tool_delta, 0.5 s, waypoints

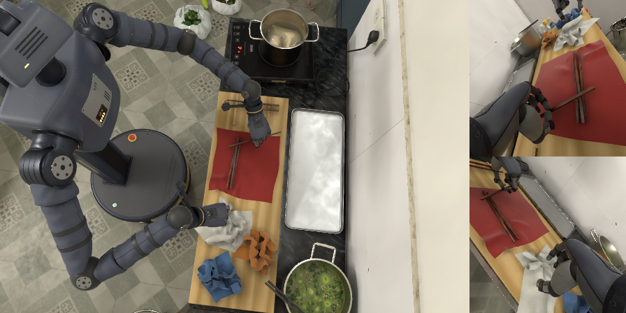R -53 1156 161, 0 100 0, 97 0 24, 28, tips 15 16 124, 15 77 125, 7 43 74, -10 41 66, -22 39 60. L 91 1217 458, 3 100 -8, -31 8 95, 0, tips 17 -36 106, 19 -53 108, 7 -45 65, -10 -42 58, -22 -41 52. Base. Camera 2007, 1 95 31, 100 -1 0

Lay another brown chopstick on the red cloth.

R500500500500500500499t500500500i501500500m500500500r500500500l500500499 L550464503501494434501t501496498i501504498m500500500r500500500l500500500 B500500500
